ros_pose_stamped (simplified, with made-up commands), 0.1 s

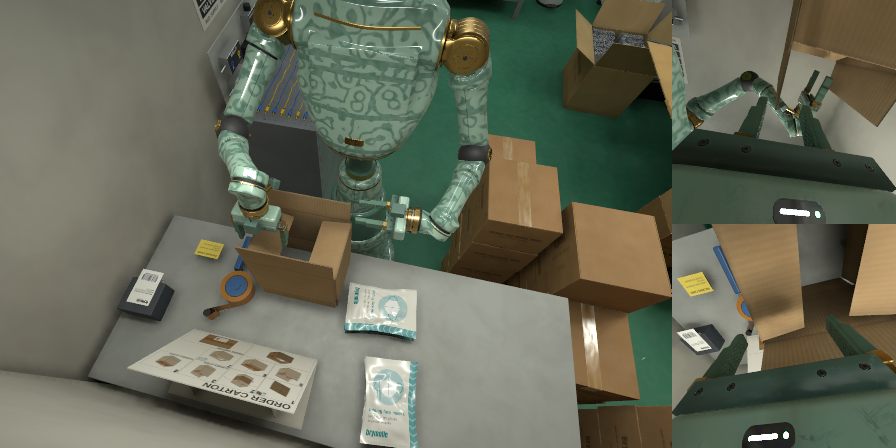R 508 -162 330, 15 0 -99, -4 100 0, 110. L 377 77 352, 5 -100 -6, 100 4 1, 46. Base. Camera 853 148 1148, -46 -14 -87, -26 97 -2
right_pose: {position: {x: 0.5079, y: -0.1619, z: 0.3300}, orientation: {x: -0.020, y: 0.997, z: 0.000, w: 0.073}}
right_gripper: {position: 0.1100}
left_pose: {position: {x: 0.3765, y: 0.0770, z: 0.3521}, orientation: {x: 0.506, y: 0.523, z: -0.471, w: 0.499}}
left_gripper: {position: 0.0455}
base: {forward: 0.0000, left: 0.0000, turn_left: 0.000}

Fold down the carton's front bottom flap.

right_pose: {position: {x: 0.5063, y: -0.1053, z: 0.3196}, orientation: {x: -0.020, y: 0.999, z: -0.002, w: 0.042}}
left_pose: {position: {x: 0.3764, y: 0.0776, z: 0.3521}, orientation: {x: 0.506, y: 0.523, z: -0.471, w: 0.498}}
base: {forward: -0.0001, left: -0.0001, turn_left: 0.000}
